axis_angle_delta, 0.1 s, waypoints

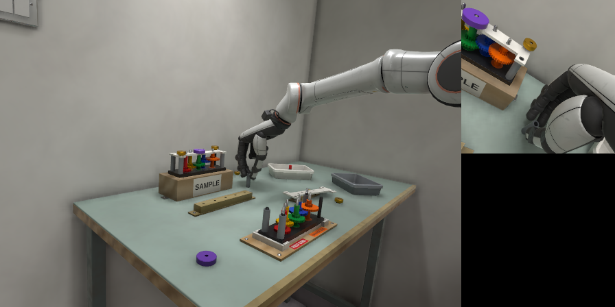R 802 300 851, 4 3 -100, 84 54 5, 9, tips 21 51 177, 34 82 178, 9 82 178, -14 57 94, -30 55 85. Base. Camera -83 515 1065, 97 -16 -17, -15 -99 7

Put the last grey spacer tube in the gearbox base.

position: 0.0 0.0 0.1; rotation: -0.08 -0.35 0.93 0.6; gripper: 0.0; thumb: 0.0 0.4 0.0; index: 0.0 -0.8 0.0; middle: 0.0 -0.6 0.0; ring: 0.0 0.0 0.0; little: 0.1 0.0 0.0
base: 0.0 0.0 0.0
